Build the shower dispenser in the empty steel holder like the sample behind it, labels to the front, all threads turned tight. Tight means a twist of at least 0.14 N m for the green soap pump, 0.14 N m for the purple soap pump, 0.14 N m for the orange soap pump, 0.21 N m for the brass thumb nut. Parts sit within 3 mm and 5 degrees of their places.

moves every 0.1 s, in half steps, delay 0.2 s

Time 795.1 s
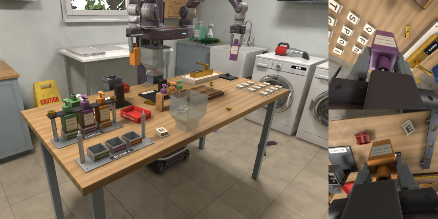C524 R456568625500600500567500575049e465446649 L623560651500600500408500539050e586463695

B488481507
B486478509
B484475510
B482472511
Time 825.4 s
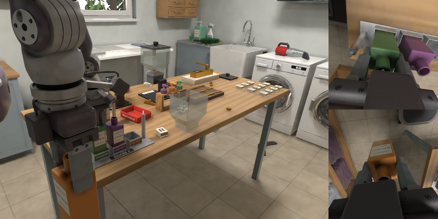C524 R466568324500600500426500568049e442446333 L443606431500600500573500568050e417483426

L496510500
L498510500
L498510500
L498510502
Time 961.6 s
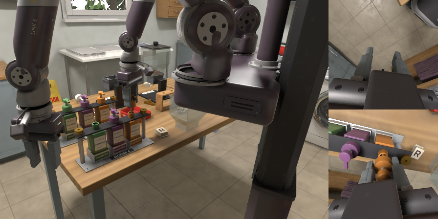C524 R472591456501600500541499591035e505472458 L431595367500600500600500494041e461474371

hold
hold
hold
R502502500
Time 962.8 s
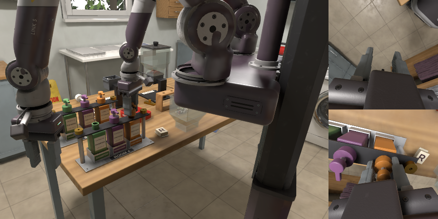C524 R472598456500600500541500591035e502478457 L431595367500600500600500494041e461474371

hold
hold
hold
hold
hold
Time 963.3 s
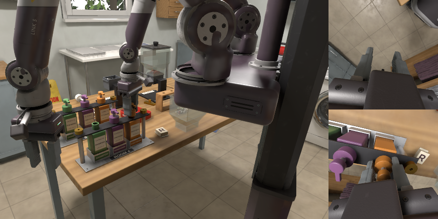C524 R472598456500600500541499591035e502478457 L431595367500600500600500494041e461474371

R504500502500528502500
R502500502500558502500
R502500502500582500500
R502500500500594500500
R502500500500602500500
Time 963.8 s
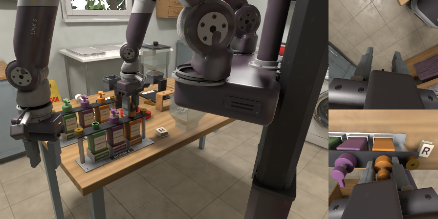C524 R472598456500600500563500577035e502478457 L431595367500600500600500494041e461474371

R502500500500602500500
R502500502498602502500
R502500502500602502500
R502500500500602500500
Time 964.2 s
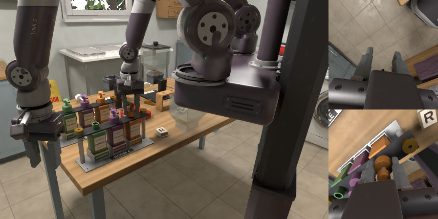C524 R472598456500600500599500516035e502478457 L431595367500600500600500494041e461474371

R502500500500602500500
R502500500500602500500
R502500502500602500500
R502500502500602500500
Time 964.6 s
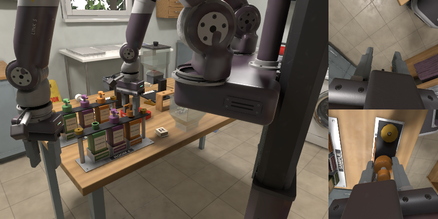C524 R472598456500600500584500445035e502478457 L431595367500600500600500494041e461474371

R502500500500594500500
R502500500500562500500
hold
hold
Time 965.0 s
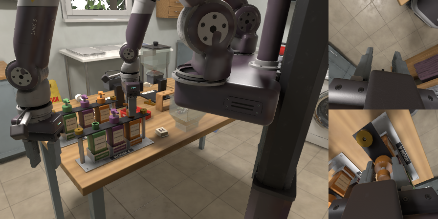C524 R472599456500600500530500405035e502478457 L431595367500600500600500495041e461474371

hold
R502500502500500502531
hold
R502500502500500500500
hold
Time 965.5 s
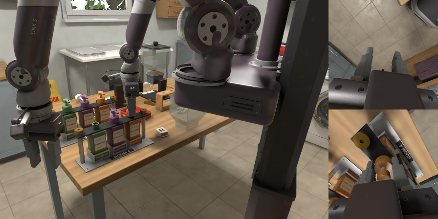C524 R472599456500600500526500403035e502478457 L431595367500600500600500494041e461474371

R504496500500486500509
R504492500500458500500
R504492500500428500500
R504492500500400500500
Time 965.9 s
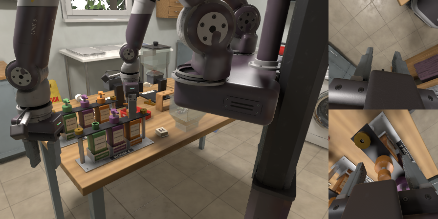C524 R472599456500600500529500404075e502478457 L431595367500600500600500494041e461474371

R504496500498386500500
R504498500498380500500
R504498500500380500500
R502498500500380500500
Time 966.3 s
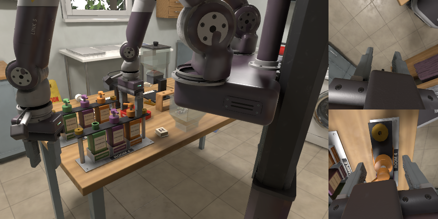C524 R472597456500600500574500433075e502477457 L431595367500600500600500494041e461474371

R502498500500378500500
R502498502500382500500
R504498502500380500500
R504500502500382500500
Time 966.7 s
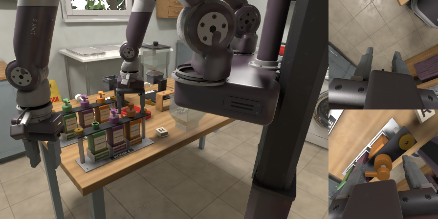C524 R472597456500600500597500524075e502477457 L431595367500600500600500494041e461474371

R502500500500382500500
R502498500500380500500
R502498500498380500500
R504498502498380500500
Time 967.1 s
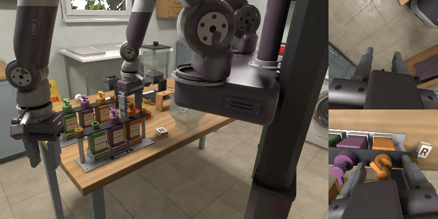C524 R472598456500600500545500589075e502477457 L431595367500600500600500494041e461474371

R504498502500382500500
R502498502500380502500
R502498500500378502500
R502498500500380500500
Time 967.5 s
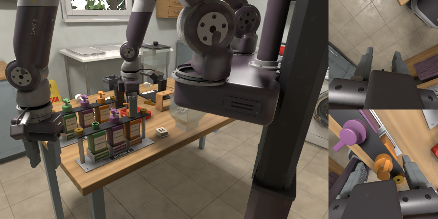C524 R472597456500600500462500592075e503477458 L431595367500600500600500494041e461474371

R502498500500380500500
R502500502500378500500
R504500502500382502500
R504498500500380502500
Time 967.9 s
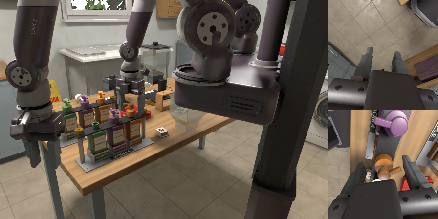C524 R472597456500600500404500529075e503477458 L431595367500600500600500494041e461474371

R504498500500382500500
R502498500500382500500
R502498502500380502500
R502500502500380502500
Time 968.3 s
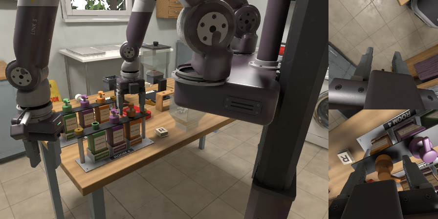C524 R472597456500600500416500446075e503477457 L431595367500600500600500494041e461474371

R504502502500406500491
R502504500500454500500
R502504500500488500460
R502502500500500500464
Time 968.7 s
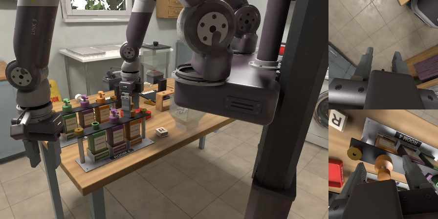C524 R472598456500600500480500402074e503478457 L431595367500600500600500494041e461474371

hold
hold
R504500500500516502500
R504500500500542500500
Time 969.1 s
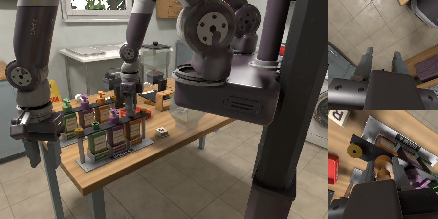C524 R472598456500600500486500401035e502478457 L431595367500600500600500494041e461474371

R502500502500572500500
R502500502500600500500
R502500502500614500500
R504500502500620500500
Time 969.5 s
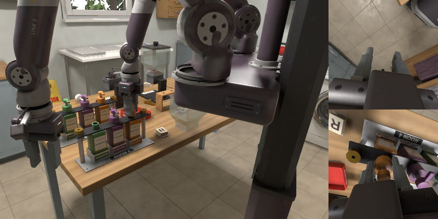C524 R472598456500600500459500409035e502478457 L431595367500600500600500494041e461474371

R504500502500618500500
R504500502500620500500
R504500502500620500500
R504500500500622498500
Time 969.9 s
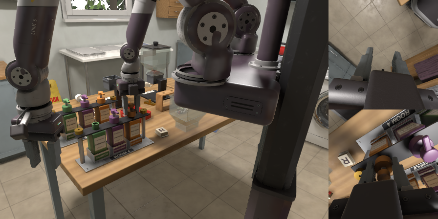C524 R472599456500600500405500470035e502478458 L431595367500600500600500494041e461474371

R504500500500620498500
R504500500500620498500
R504500500500620500500
R504500500500620500500
